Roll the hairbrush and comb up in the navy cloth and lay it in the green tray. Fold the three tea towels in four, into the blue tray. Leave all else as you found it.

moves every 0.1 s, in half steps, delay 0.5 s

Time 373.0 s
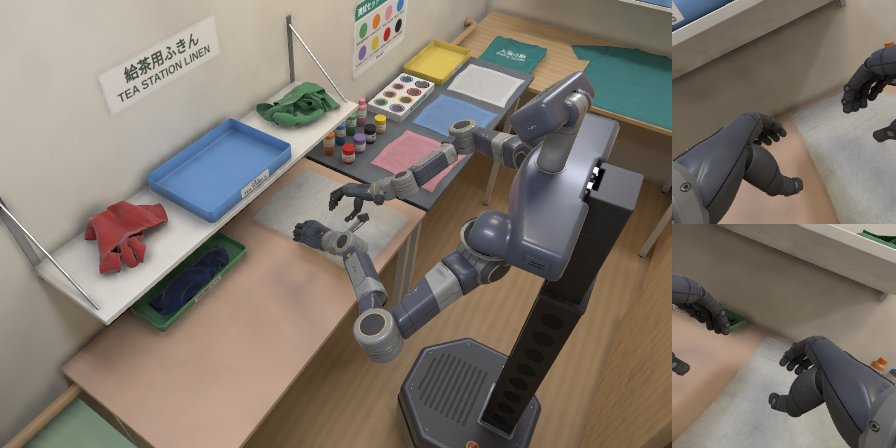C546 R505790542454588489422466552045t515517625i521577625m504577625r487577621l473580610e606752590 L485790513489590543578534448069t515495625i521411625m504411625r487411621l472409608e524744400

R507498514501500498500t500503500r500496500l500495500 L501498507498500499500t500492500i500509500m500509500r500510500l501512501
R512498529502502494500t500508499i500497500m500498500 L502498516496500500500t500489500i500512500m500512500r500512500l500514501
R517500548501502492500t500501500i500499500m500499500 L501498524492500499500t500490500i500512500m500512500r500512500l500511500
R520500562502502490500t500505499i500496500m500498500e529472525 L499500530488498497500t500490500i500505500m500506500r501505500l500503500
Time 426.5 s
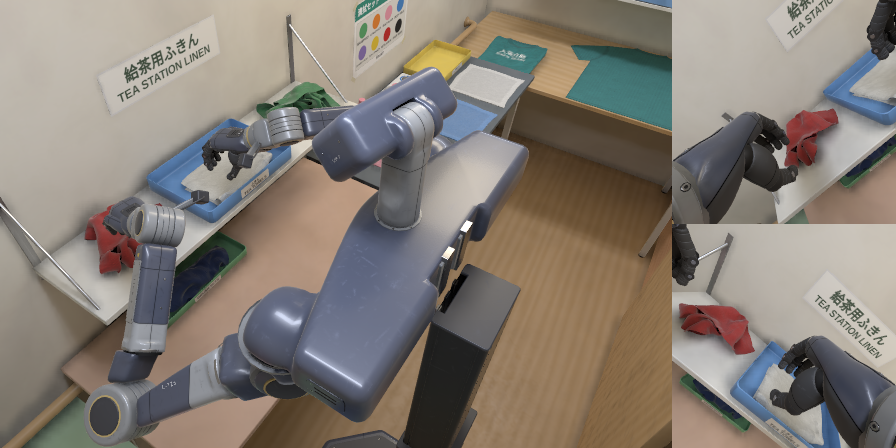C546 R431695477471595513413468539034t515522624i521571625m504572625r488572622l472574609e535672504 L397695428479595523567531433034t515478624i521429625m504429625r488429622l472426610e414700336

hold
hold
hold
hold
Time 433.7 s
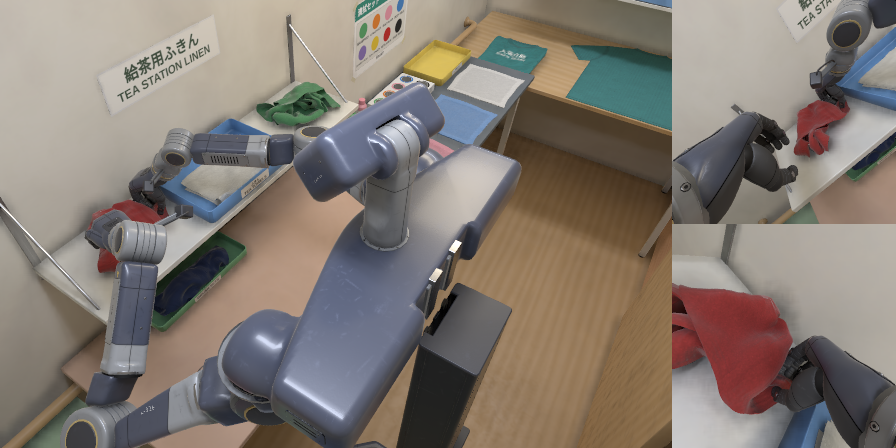C546 R385729484500600500404500529016t515529625i521558625m504562625r487560621l472563609e489679479 L394695423479595523567531433034t515478624i521429625m504429625r488429622l472426610e411700330

Rt500508499i500493498m500495500r500494500l500495500
Rt500504499m500494499l500495500
Rm500493499l500495500
Rt501511497i499496498m500497498
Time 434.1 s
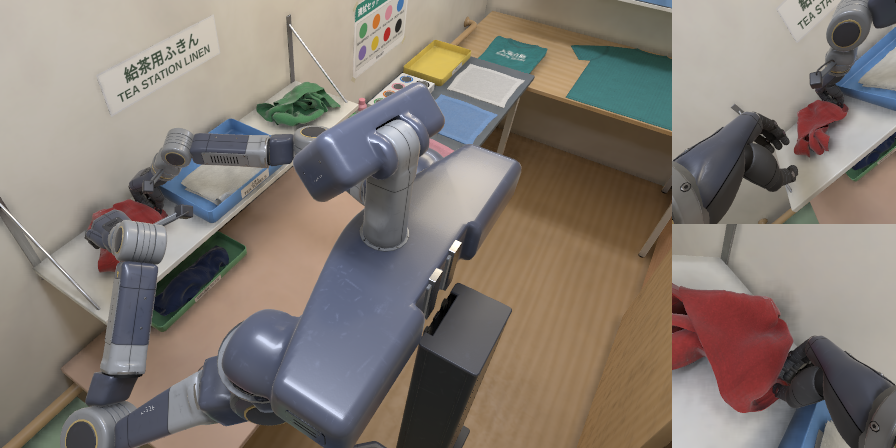C546 R385729484500600500404500529007t515534625i521554626m504556625r487554622l473557609e489679479 L394695423479595523567531433034t515478624i521429625m504429625r488429622l472426610e411700330

R504504500t502523493i498491496m500496497
Rt503533487i498485494m501493496
Rt504534485i498482492m501491495
hold
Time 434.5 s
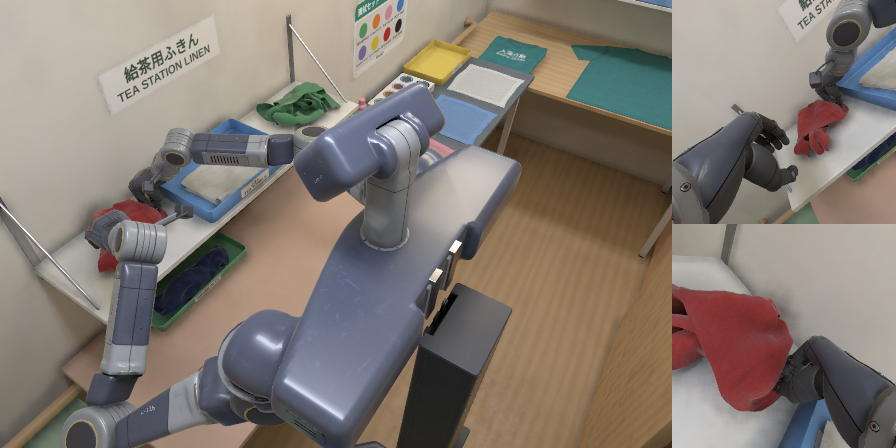C546 R384729484500600500404500529001t515534626i522550625m504551626r487547622l472550609e489679479 L394695423479595523567531433034t515478624i521429625m504429625r488429622l472426610e411700330

hold
R503506499
hold
hold
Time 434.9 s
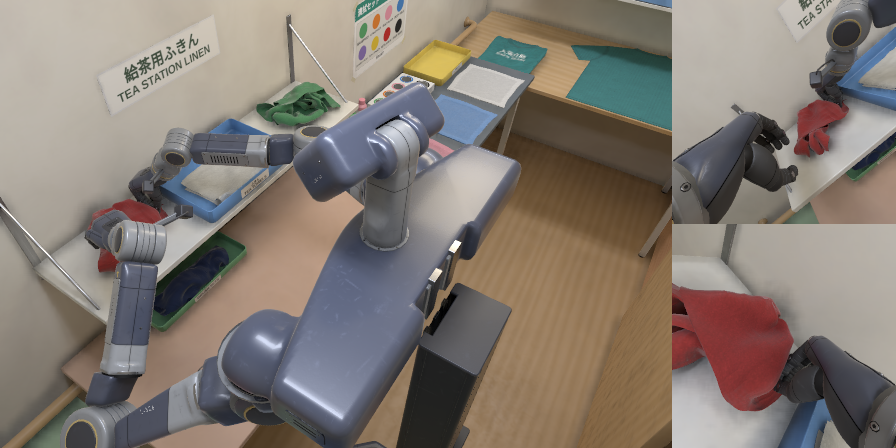C546 R385729484500600500404500529000t514537625i519551626m504552626r487547622l472549609e489679480 L394695423479595523567531433034t515478624i521429625m504429625r488429622l472426610e411700330

R503496497
R503484497
R503468497
R507456494
R508452492501500503500
R510452491502502505500
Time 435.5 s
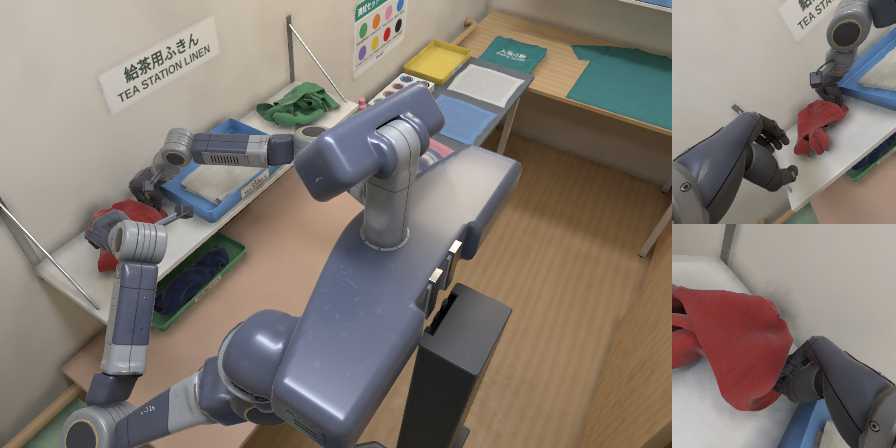C546 R385729484500600500404500529000t515537625i522551626m504552626r487547622l472549609e489679480 L394695423479595523567531433034t515478624i521429625m504429625r488429622l472426610e411700330

R510454491503502508500
R512456492502502510500e516484513
R513456490502502510500e518482514
R515456489504504510500e518484514
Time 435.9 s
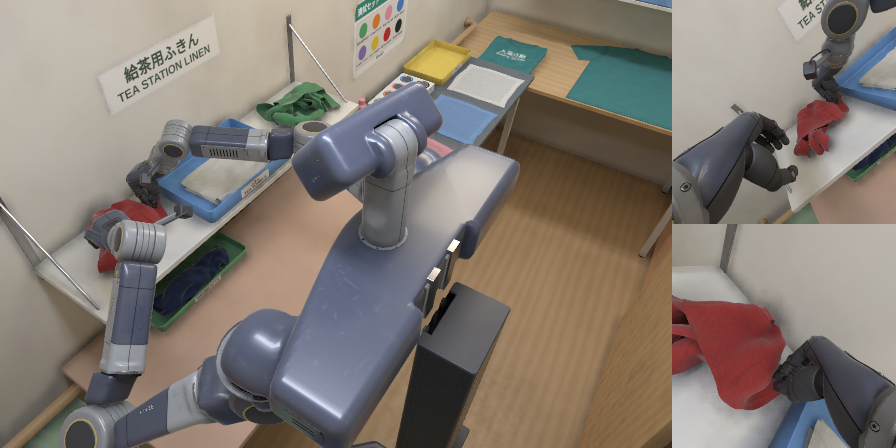C546 R385721484499600500404499529000t515537625i522551626m504552626r487547622l472549609e490676481 L394695423479595523567531433034t515478624i521429625m504429625r488429622l472426610e411700330

R517458485504504510500e519490512
R519458486504502510500e521490513
R518464488502502510500e515488511
R515470489502502510500e511488509
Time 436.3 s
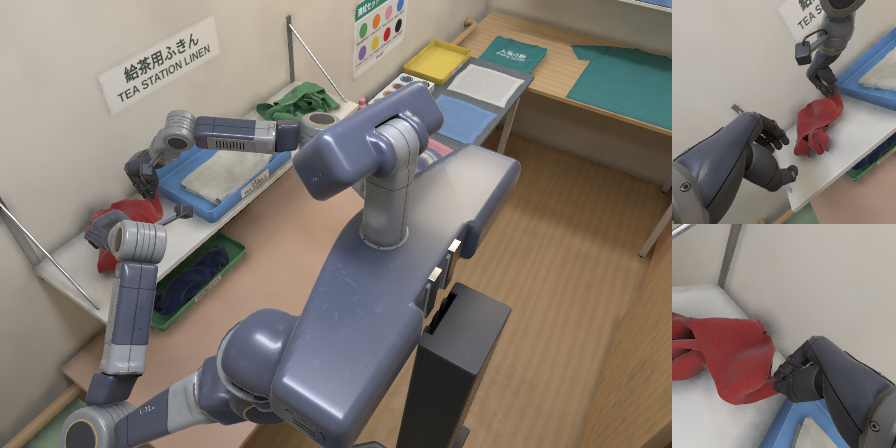C546 R387711482492600503405492530000t515537625i522551626m504552626r487547622l472549609e494672484 L394695423479595523567531433034t515478624i521429625m504429625r488429622l472426610e411700330

R511474489e509492504
R509484493501500503500
R506492496
hold
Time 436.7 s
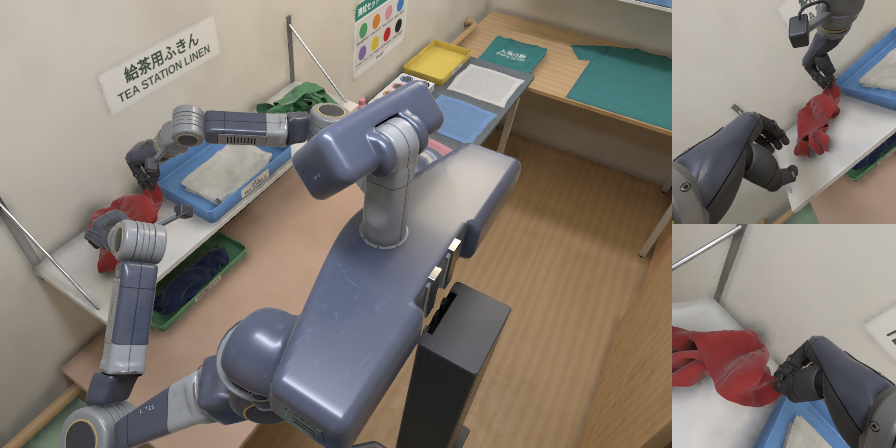C546 R390702479483598506407482533000t515537625i522551626m504552626r487547622l472549609e498669487 L394695423479595523567531433034t515478624i521429625m504429625r488429622l472426610e411700330

hold
hold
hold
R501496498
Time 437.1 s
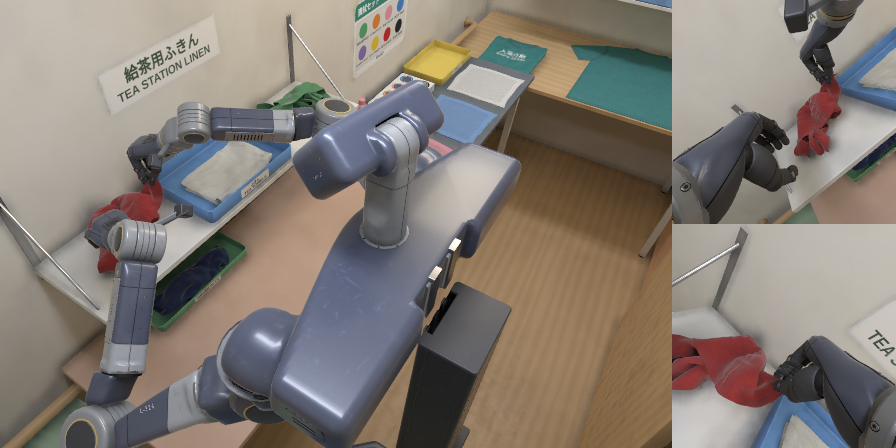C546 R391699478481598507408480533000t515537625i522551626m504552626r487547622l472549609e500668488 L394695423479595523567531433034t515478624i521429625m504429625r488429622l472426610e411700329

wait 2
R503498497499502502500
hold
R503500499
hold
R503492497502500501500 L503498497503498499500t500509500i500491500m500491500r500490500l500491500
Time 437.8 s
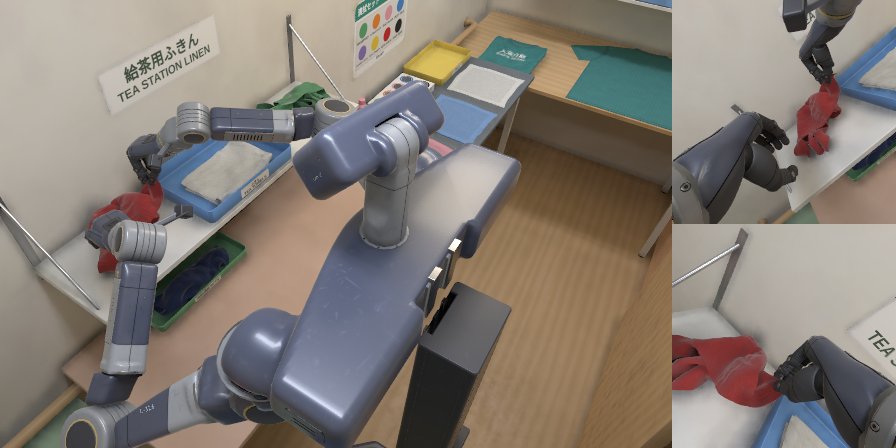C546 R391699478481598507408480533000t515537625i522551626m504552626r487547622l472549609e500668488 L394695423479595523567531433034t515478624i521429625m504429625r488429622l472426610e411700329

R507480494502500505500 L504498495507496499500t500513500i500487500m500487500r500488500l501488500
R511466489502500510500 L505500493514492497500r500489499
R515452485505500513500 L506500492519486497500l500496499
R516444483505502513500e510482506 L508498490521484496500r500498500
R513442484505502515500e511478505 L508500490524486495500e523538492
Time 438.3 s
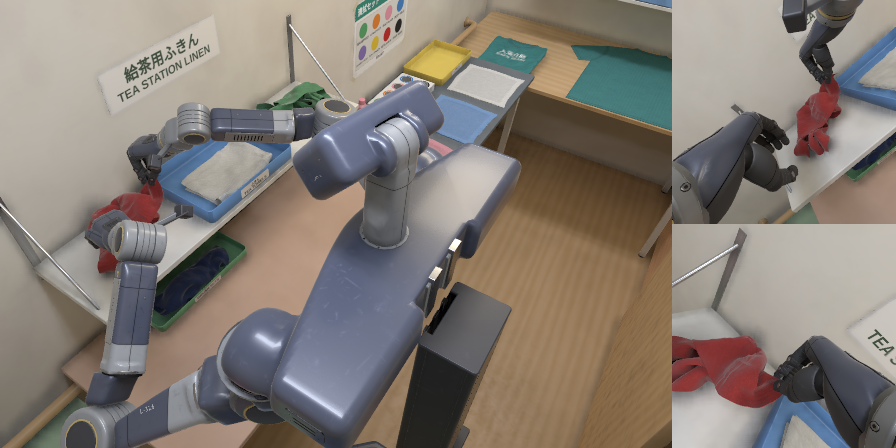C546 R391698478480598508408479533000t515537625i522551626m504552626r487547622l472549609e500668488 L394695423479595524568532434043t515482624i521424625m504424625r488423622l472420610e411700329

R513444484507502516500e509480504 L508502490524486495500l500499500e522540494
R512446486507502514500e509488504 L508502490524484495500
R511442485505500515500e507486503 L506498492524484495500
R509444482505500515500e504482500 L508502492522484494500
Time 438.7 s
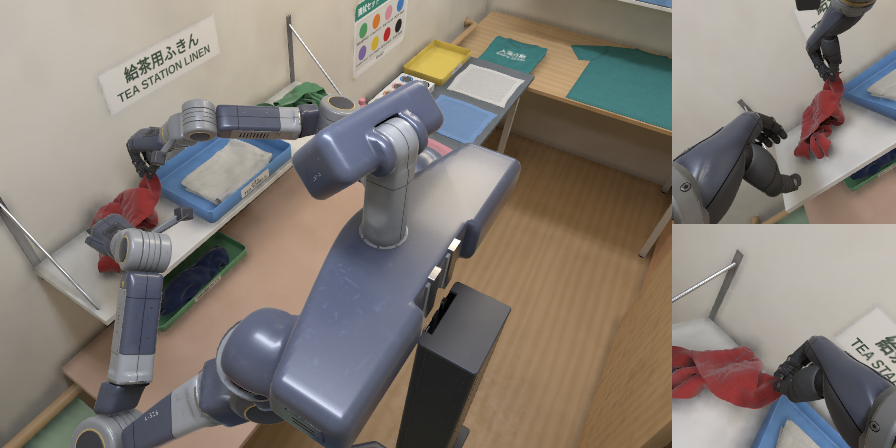C546 R393689476472595511410470533000t515537625i522551626m504552626r487547622l472549609e503665490 L395695422479592534574538444059t515490624i521416625m504416625r488415621l472414609e415706327

R511446483505502515500e503482499 L509502493521486496500
R511444485505502515500 L509500493523486497500
R509444484507502516500 L508500492524484495500
R509448484507500516500 L509502493522484494500
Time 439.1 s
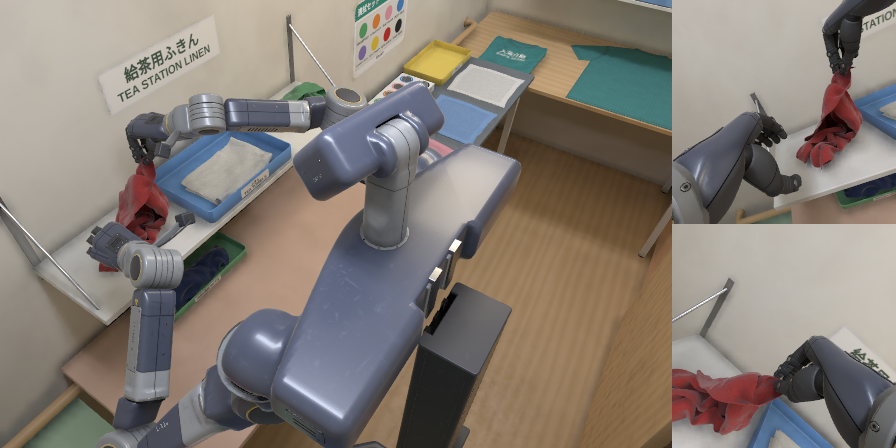C546 R394676473462591515415459532000t515537625i522551626m504552626r487547622l472549609e505661491 L396695420478585548581543461060t515491624i521416625m504416625r488415622l472413609e421715326

R509446484507500516500 L509502495522486494500
R508446486506500518500e503486499 L509502495524486495500
R507446483506500518500e503484499 L509502495523484497500
R507446483507500516500e497488497 L509502495523484497500
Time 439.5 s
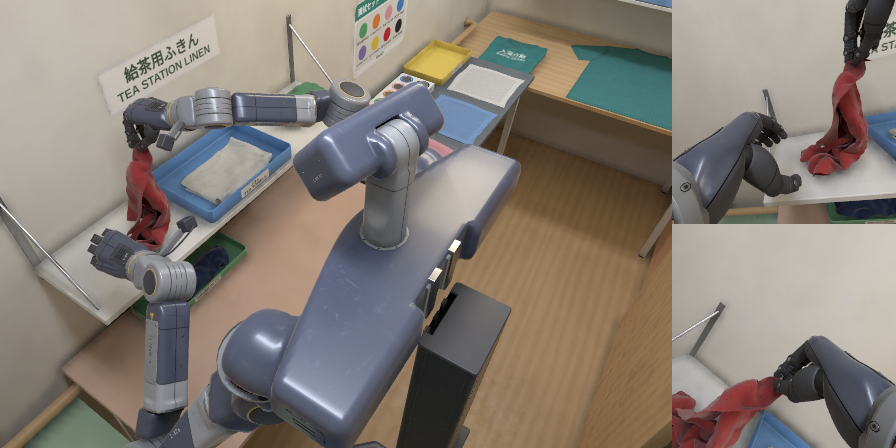C546 R396663469450584520421446531000t515537625i522551626m504552626r487547622l472549609e506657491 L397695419475575561587545481060t515491624i521416625m504416625r488415622l472413609e429723326

R506446481507500516500e495488496 L509504493524486495500
R505446483508500518500e497490497 L509504493524486495500
R505446483508500518500e495490496 L509504495522484494500
R502448484506500518500e493490495 L509506495522484494500
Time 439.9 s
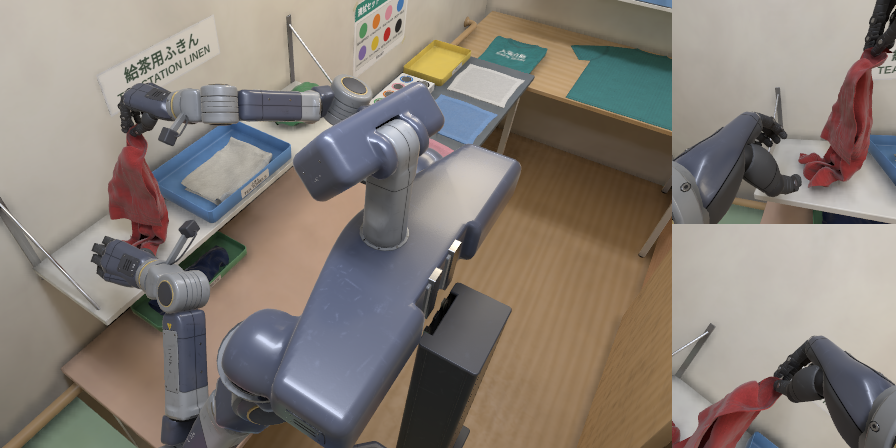C546 R396652467441577523428437529000t515537625i522551626m504552626r487547622l472549609e507654491 L398695419470566569590544497060t515491624i521416625m504416625r488415622l472413609e439730327

R502450486507500516500 L508504497521486496500
R503456486505500513500 L508504497519488497500
R503464486504500512500 L506504496517490496500
R502474490502500510500 L504502495512492496500
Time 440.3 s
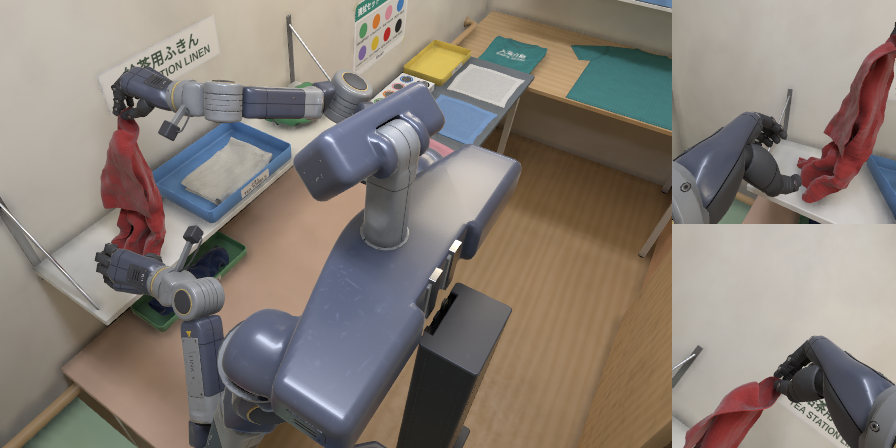C546 R397638463431567528438426524000t515537625i522551626m504552626r487547622l472549609e506652490 L399696418464553576591538517060t515491624i521416625m504416625r488415622l472413609e449736329

R502484494502500505500 L503500497507494499500
hold
hold
hold
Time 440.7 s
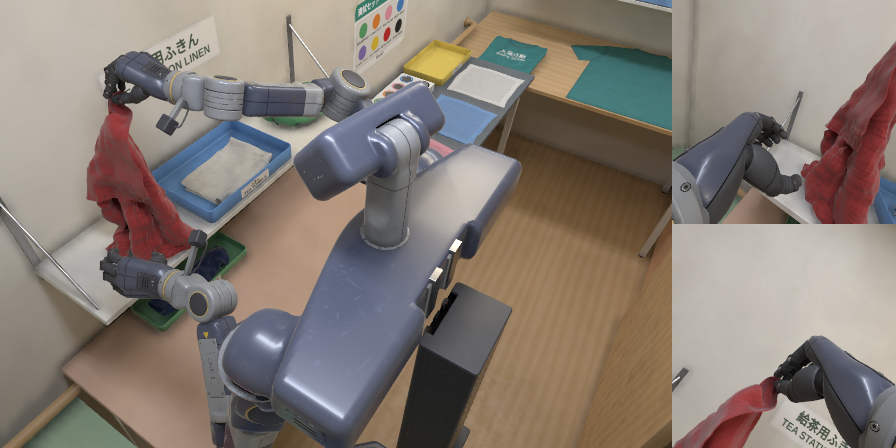C546 R396630460425559530445420522000t515538625i522551626m504552626r487547622l472549609e505650489 L400697417459545579590532529060t515491624i521416625m504416625r488415622l472413609e459739330

hold
hold
hold
hold
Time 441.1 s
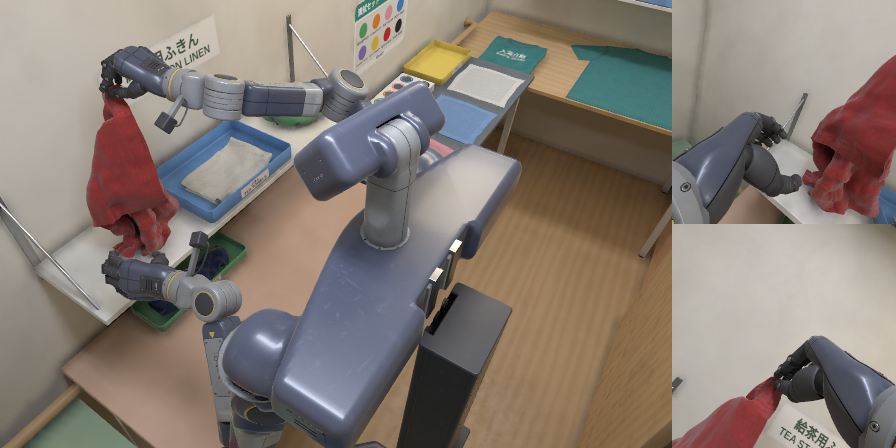C546 R396628460424557530447418521000t515538625i522551626m504552626r487547622l472549609e504650488 L400697417457542580590531532060t515491624i521416625m504416625r488415622l472413609e460739331

hold
hold
hold
hold
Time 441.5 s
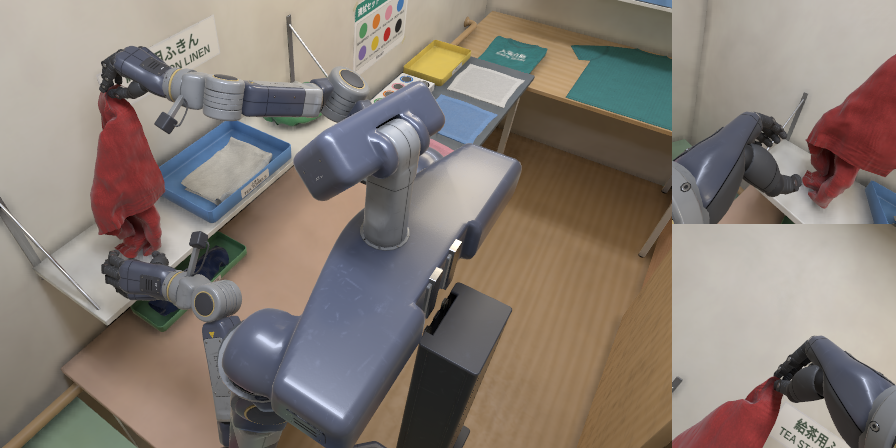C546 R396628460424557530447418521000t515538625i522551626m504552626r487547622l472549609e504650488 L400697417457542580590531532060t515491624i521416625m504416625r488415622l472413609e460739331

hold
hold
hold
hold
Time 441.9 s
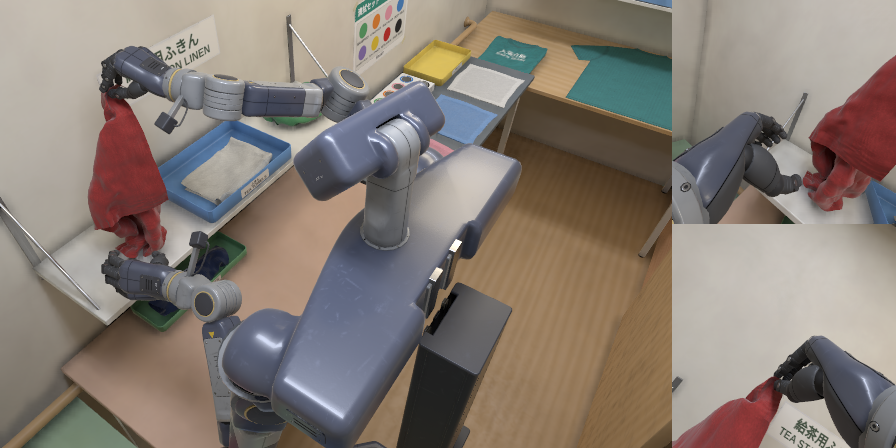C546 R396628460424557530447418521000t515538625i522551626m504552626r487547622l472549609e504650488 L400697417457542580590531532060t515491624i521416625m504416625r488415622l472413609e460739331

hold
hold
hold
hold
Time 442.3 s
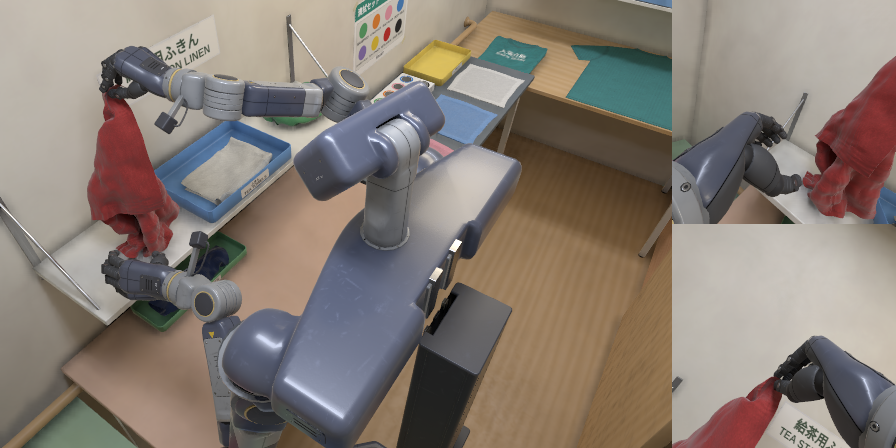C546 R396628460424557530447418521000t515538625i522551626m504552626r487547622l472549609e504650488 L400697417457542580590531532060t515491624i521416625m504416625r488415622l472413609e460739331

hold
hold
hold
hold
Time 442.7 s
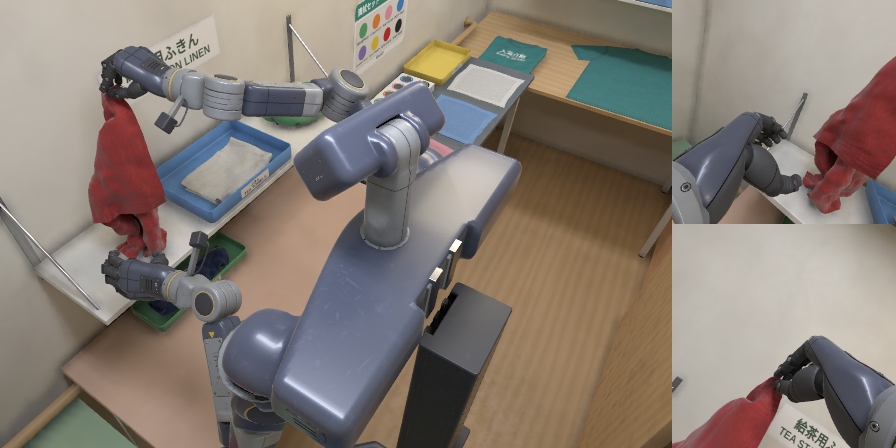C546 R396628460424557530447418521000t515538625i522551626m504552626r487547622l472549609e504650488 L400697417457542580590531532060t515491624i521416625m504416625r488415622l472413609e460739331

hold
hold
hold
hold
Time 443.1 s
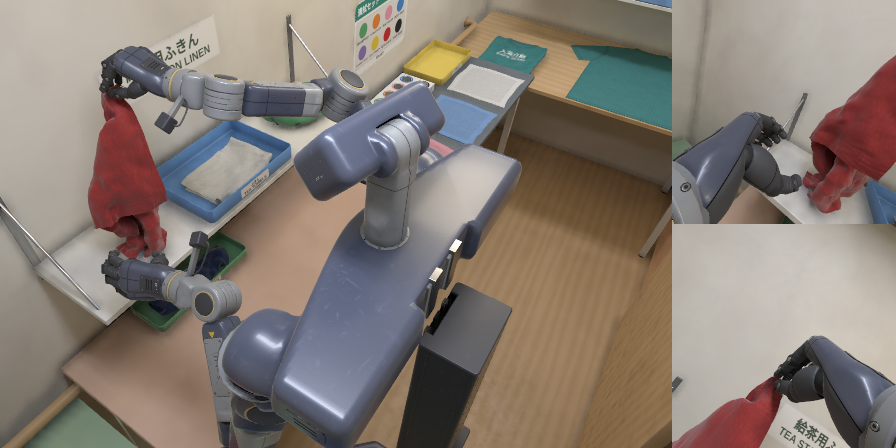C546 R396628460424557530447418521000t515538625i522551626m504552626r487547622l472549609e504650488 L400697417457542580590531532060t515491624i521416625m504416625r488415622l472413609e460739331

hold
hold
hold
hold
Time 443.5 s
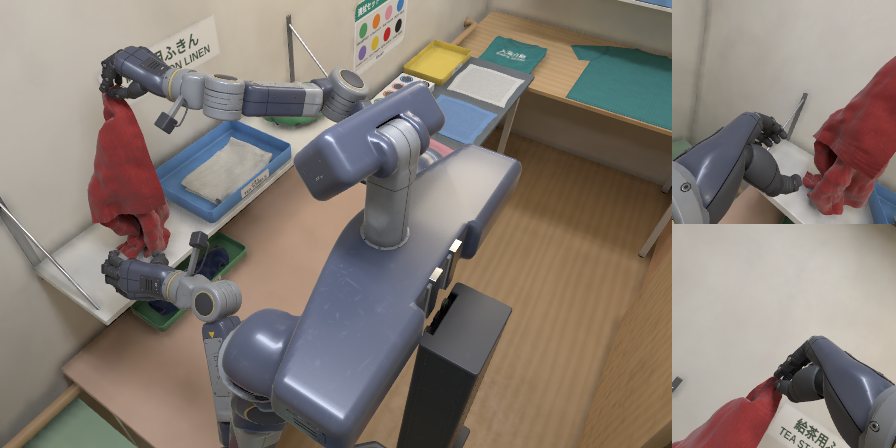C546 R396628460424557530447418521000t515538625i522551626m504552626r487547622l472549609e504650488 L400697417457542580590531532060t515491624i521416625m504416625r488415622l472413609e460739331

hold
hold
hold
hold
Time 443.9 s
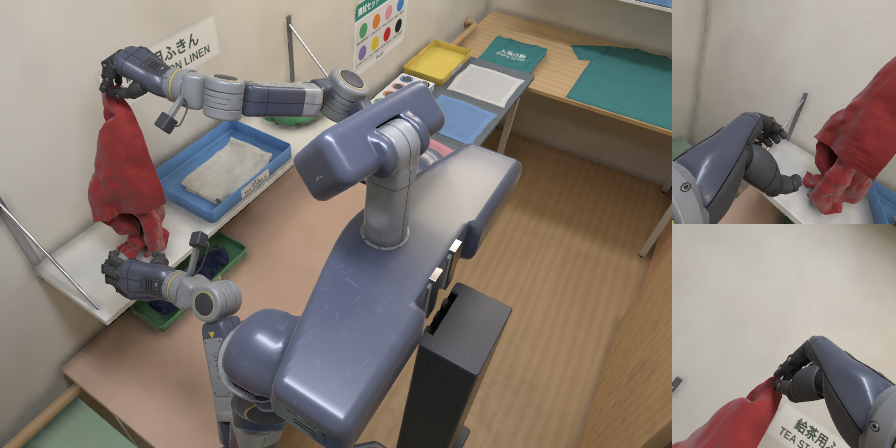C546 R396628460424557530447418521000t515538625i522551626m504552626r487547622l472549609e504650488 L400697417457542580590531532060t515491624i521416625m504416625r488415622l472413609e460739331

hold
hold
hold
hold
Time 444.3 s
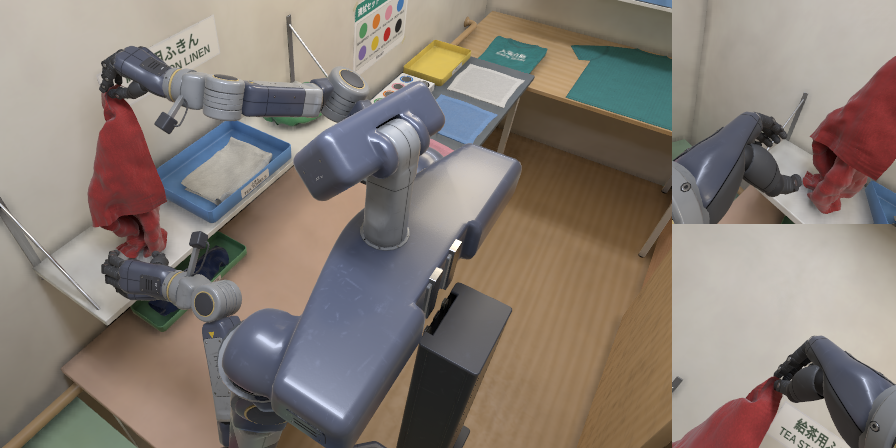C546 R396628460424557530447418521000t515538625i522551626m504552626r487547622l472549609e504650488 L400697417457542580590531532060t515491624i521416625m504416625r488415622l472413609e460739331

hold
hold
hold
hold
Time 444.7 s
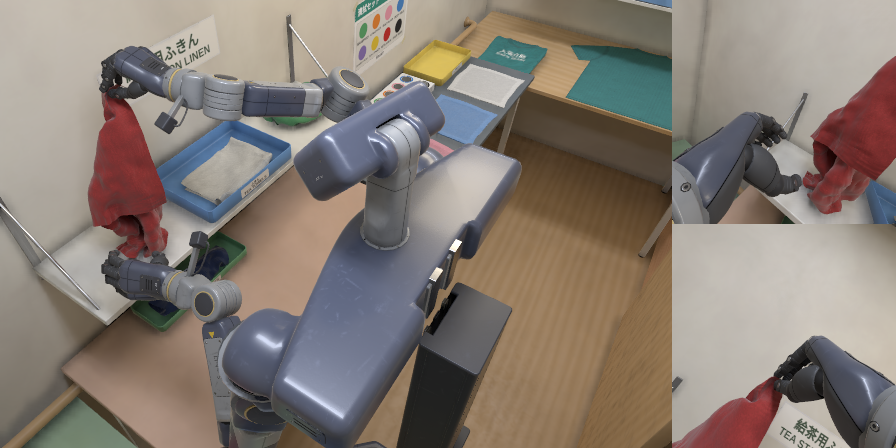C546 R396628460424557530447418521000t515538625i522551626m504552626r487547622l472549609e504650488 L400697417457542580590531532060t515491624i521416625m504416625r488415622l472413609e460739331

hold
B498500500
B488498500
B473495500
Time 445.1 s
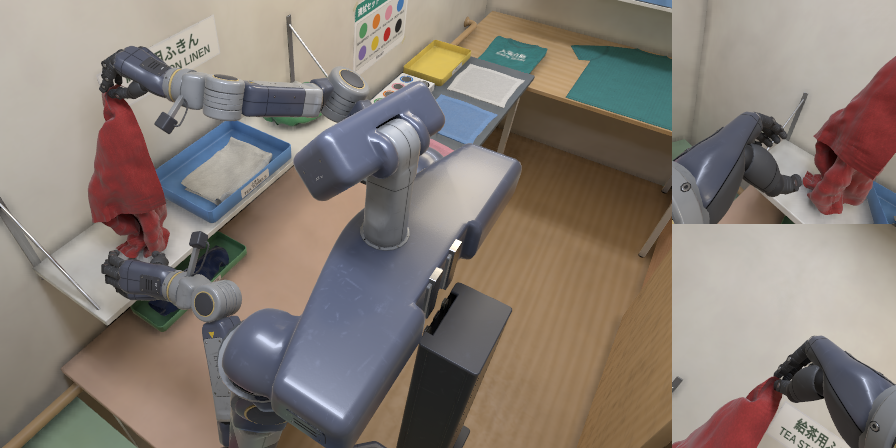C546 R396628460424557530447418521000t515538625i522551626m504552626r487547622l472549609e504650488 L400697417457542580590531532060t515491624i521416625m504416625r488415622l472413609e460739331

B458493499
B449492499
R524488490501500503500 B446492499
B448492499
R490506504 B456493499
B469494500
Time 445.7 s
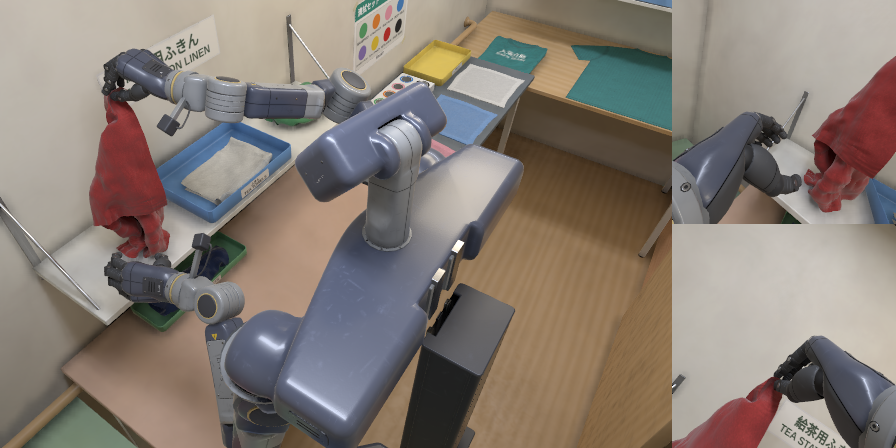C546 R403629457424558530446419521000t515538625i522551626m504552626r487547622l472549609e514649484 L408698414457543580590531532060t515491624i521416625m504416625r488415622l472413609e470740326

B485497500
hold
hold
hold
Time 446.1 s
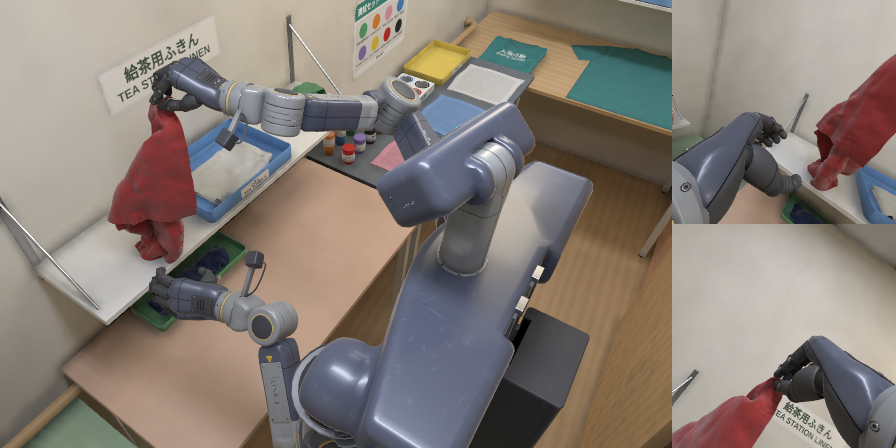C546 R428627446423556531448417521000t515538625i522551626m504552626r487547622l472549609e535650474 L432696403457542580590531532060t515491624i521416625m504416625r488415622l472413609e490739317

hold
hold
hold
hold
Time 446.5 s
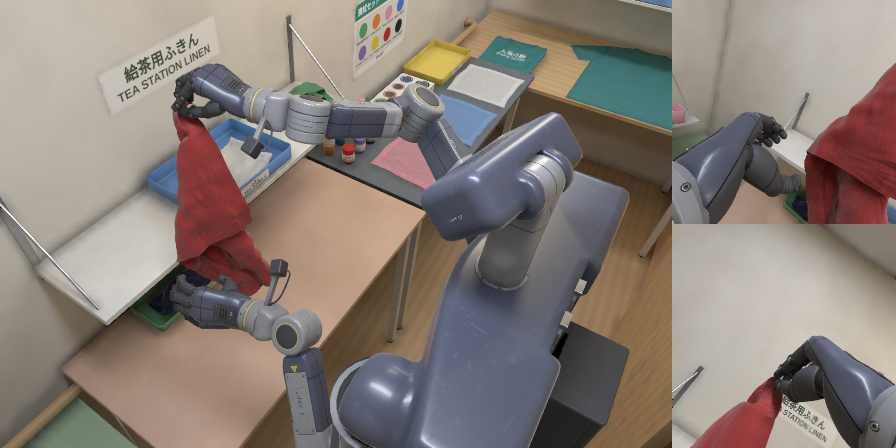C546 R430629445424557531447418521000t515538625i522551626m504552626r487547622l472549609e538650473 L434697402457543580590531531060t515491624i521416625m504416625r488415622l472413609e493739315

hold
hold
hold
hold
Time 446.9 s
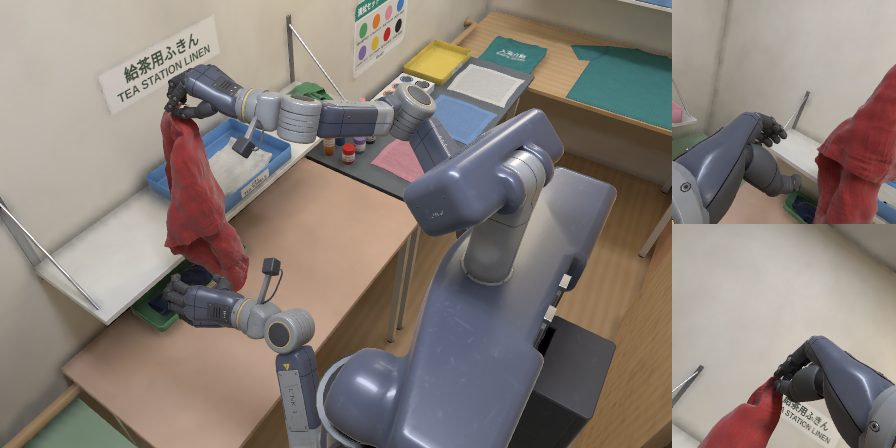C546 R430628445424557531447418521000t515538625i522551626m504552626r487547622l472549609e539650473 L434697402457542580590531531060t515491624i521416625m504416625r488415622l472413609e494739315

hold
hold
hold
R503498499
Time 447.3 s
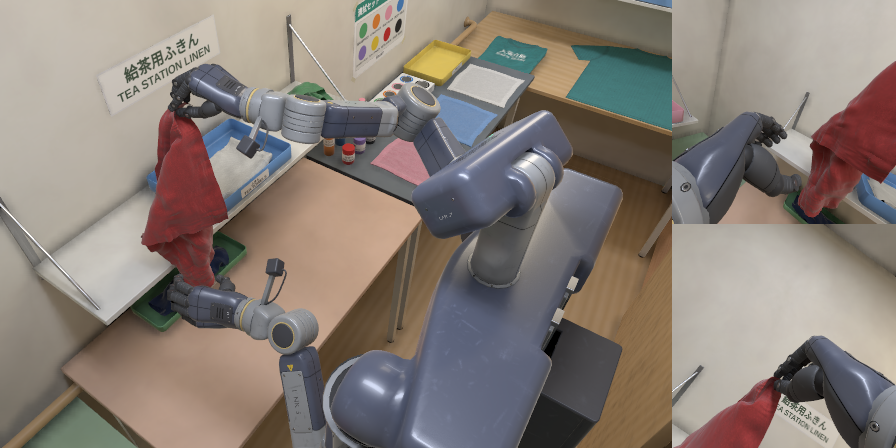C546 R430628445424557531447418521000t515538625i522551626m504552626r487547622l472549609e539650473 L434697402457543580590531531060t515491624i521416625m504416625r488415622l472413609e493739315

hold
hold
hold
hold
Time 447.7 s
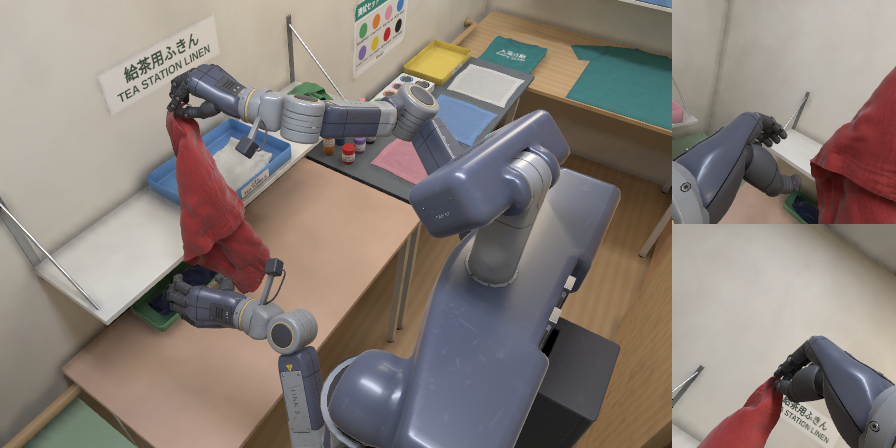C546 R431628445424557531447418521000t515538625i522551626m504552626r487547622l472549609e539650473 L435697402457542580590531531060t515491624i521416625m504416625r488415622l472413609e494739315

hold
hold
hold
hold
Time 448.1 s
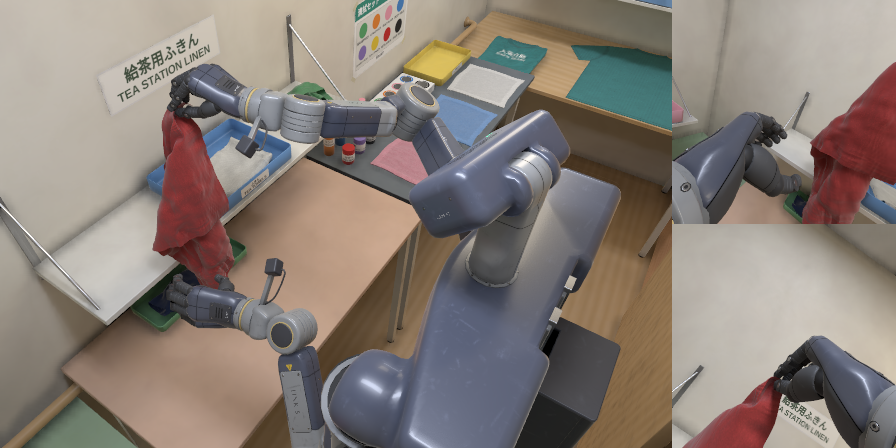C546 R430628445424557531447418521000t515538625i522551626m504552626r487547622l472549609e539650473 L434697402457543580590531531060t515491624i521416625m504416625r488415622l472413609e494739315

hold
hold
hold
hold
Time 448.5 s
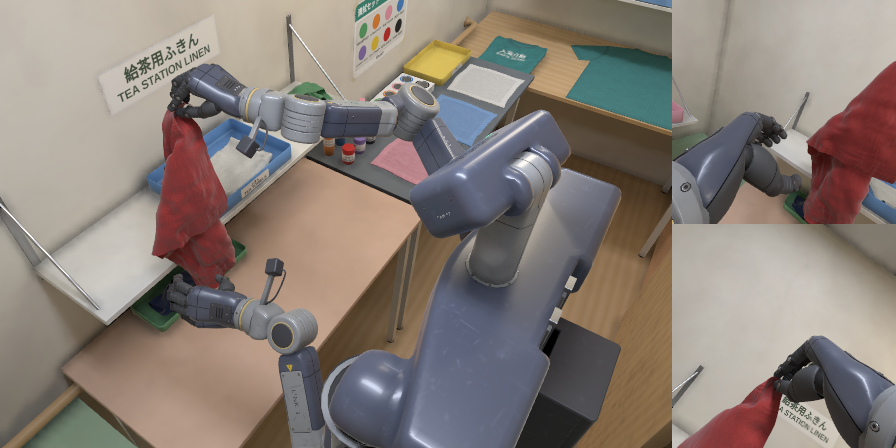C546 R431628445424557531447418521000t515538625i522551626m504552626r487547622l472549609e539650473 L435697402457542580590531531060t515491624i521416625m504416625r488415622l472413609e494739315

hold
hold
hold
hold
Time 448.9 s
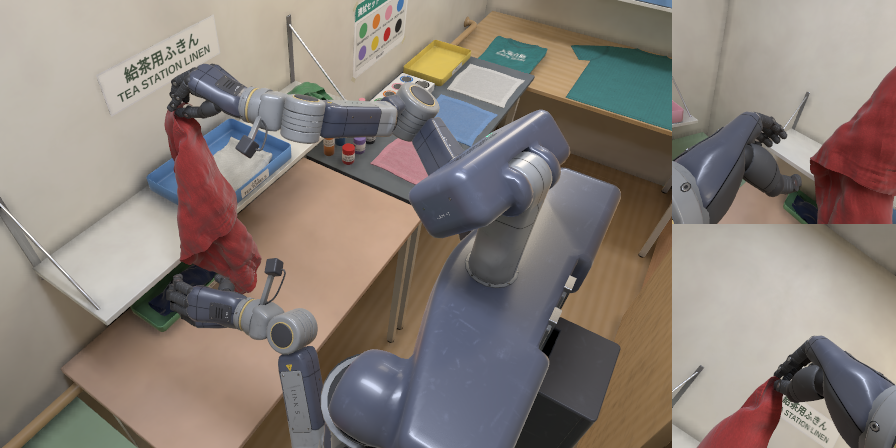C546 R431628445424557531447418521000t515538625i522551626m504552626r487547622l472549609e539650473 L434697402457543580590531531060t515491624i521416625m504416625r488415622l472413609e494739315

hold
hold
hold
hold
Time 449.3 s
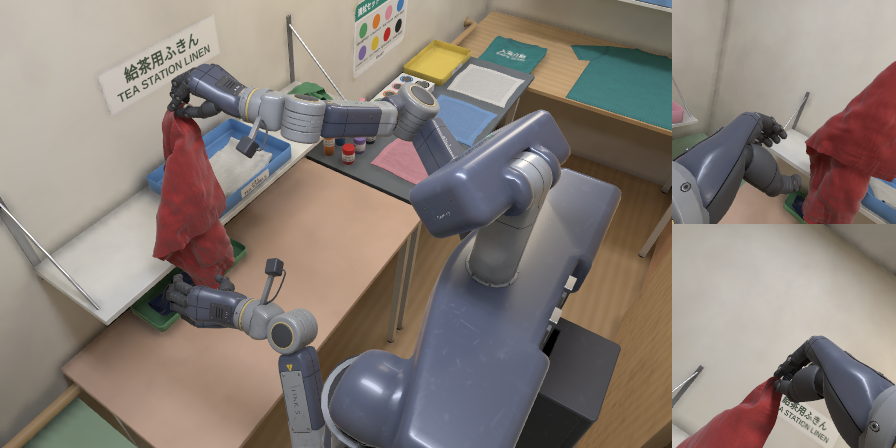C546 R431628445424557531447418521000t515538625i522551626m504552626r487547622l472549609e539650473 L435697402457542580590531531060t515491624i521416625m504416625r488415622l472413609e494739315

hold
hold
hold
hold
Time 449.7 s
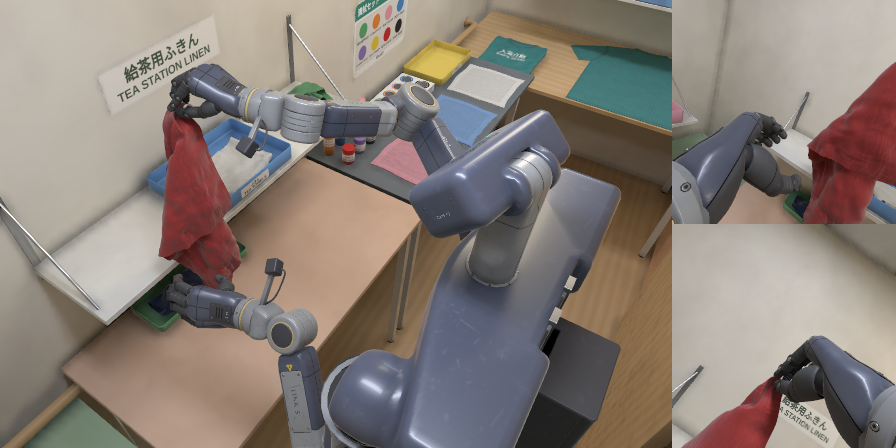C546 R431628445424557531447418521000t515538625i522551626m504552626r487547622l472549609e539650473 L435697402457543580590531531060t515491624i521416625m504416625r488415622l472413609e494739315

hold
hold
hold
hold
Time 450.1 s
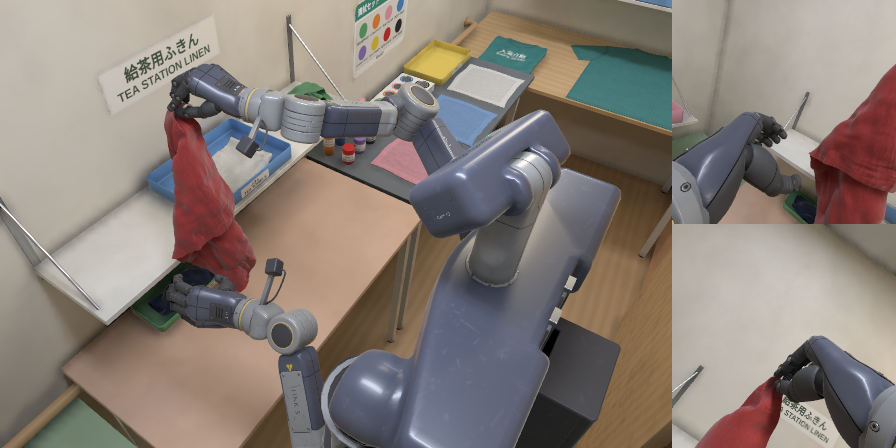C546 R431628445424557531447418521000t515538625i522551626m504552626r487547622l472549609e539650473 L435697402457543580590531531060t515491624i521416625m504416625r488415622l472413609e494739315

hold
hold
hold
hold
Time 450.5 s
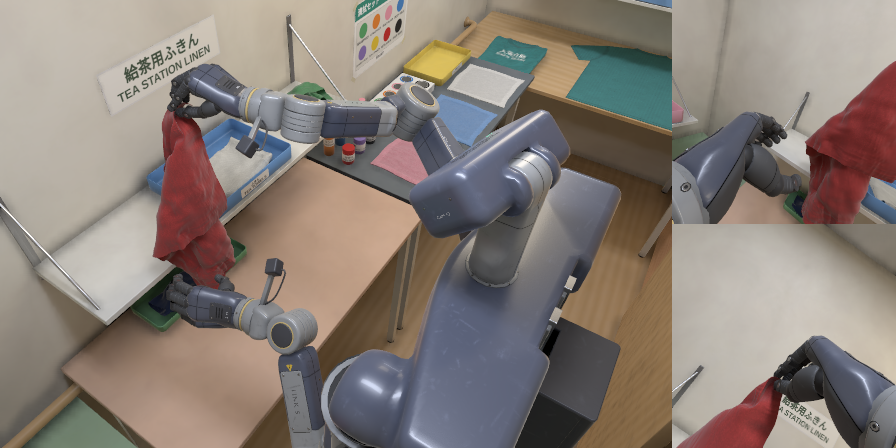C546 R431628445424557531447418521000t515538625i522551626m504552626r487547622l472549609e539650473 L435697402457543580590531531060t515491624i521416625m504416625r488415622l472413609e494739315

hold
hold
hold
hold
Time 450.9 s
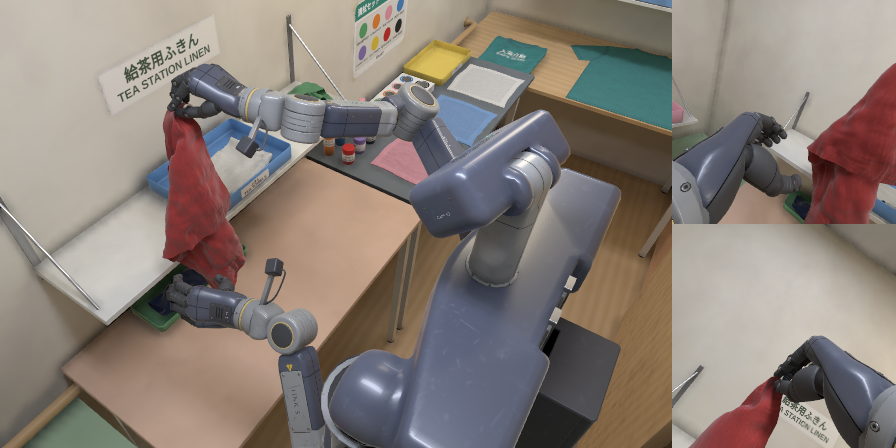C546 R431628445424557531447418521000t515538625i522551626m504552626r487547622l472549609e539650473 L435697402457543580590531531060t515491624i521416625m504416625r488415622l472413609e494739315

hold
hold
hold
hold
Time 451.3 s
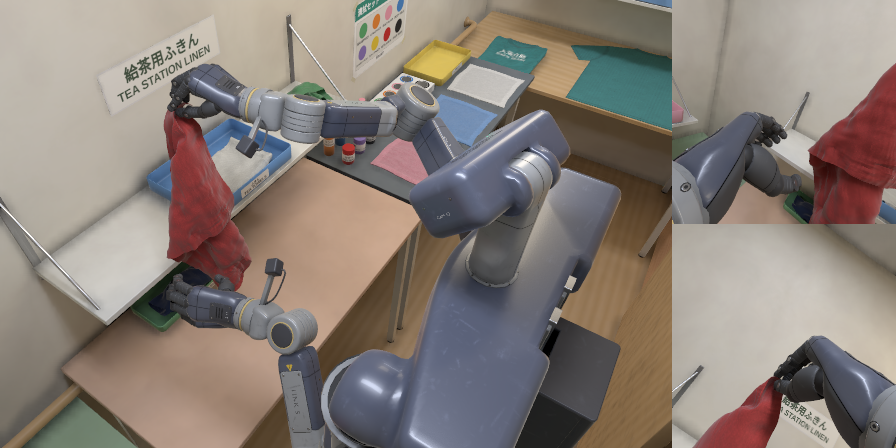C546 R431628445424557531447418521000t515538625i522551626m504552626r487547622l472549609e539650473 L435697402457543580590531531060t515491624i521416625m504416625r488415622l472413609e494739315

hold
hold
hold
hold
